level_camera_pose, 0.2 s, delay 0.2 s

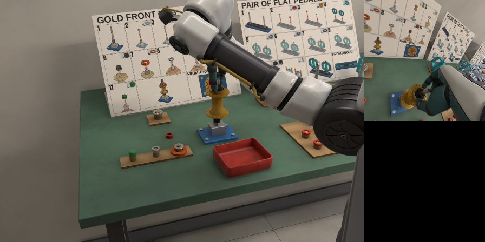R 74 314 731, -1 100 1, 41 0 91, 15, tips 15 25 124, 15 68 125, 7 43 74, -10 40 66, -21 39 60. Base. Camera 458, -2 50 87, 100 4 0
R518579433499600501541500591015t500500500i500500500m500500500r500500500l500500500 B500500500

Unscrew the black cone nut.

R518579433500600500556500583015m499501501r500500499
